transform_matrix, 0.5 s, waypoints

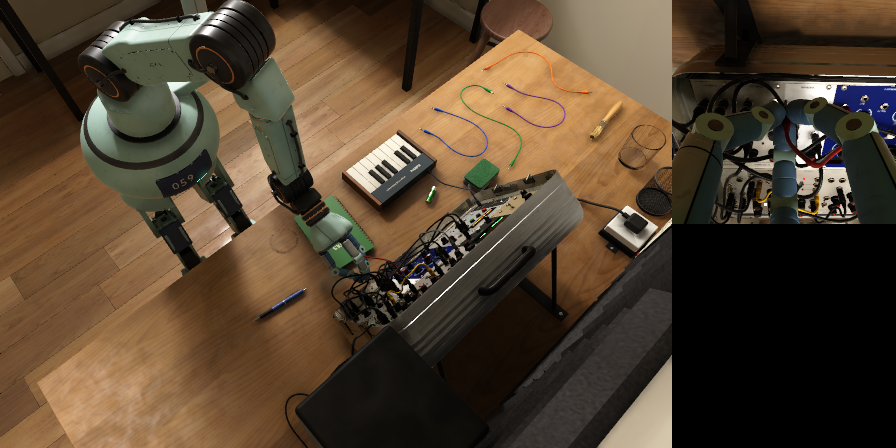R 562 133 98, 88 1 -48, 22 88 42, 2, tips 0 -8 146, 9 5 147, -7 5 146. Base. Camera 880 -187 1099, -39 31 -87, 66 75 -3
matrix: -0.424 0.215 0.880 0.562 0.474 0.880 0.014 0.133 -0.771 0.423 -0.476 0.098; gripper: 0.002; thumb: 0.000 -0.008 0.146; index: 0.009 0.005 0.147; middle: -0.007 0.005 0.146
base: 0.000 0.000 0.000

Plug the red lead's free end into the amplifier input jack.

matrix: -0.387 0.207 0.899 0.578 0.439 0.898 -0.017 0.123 -0.811 0.388 -0.438 0.109; gripper: 0.004; thumb: 0.000 0.007 0.137; index: -0.011 -0.006 0.133; middle: 0.010 -0.006 0.133
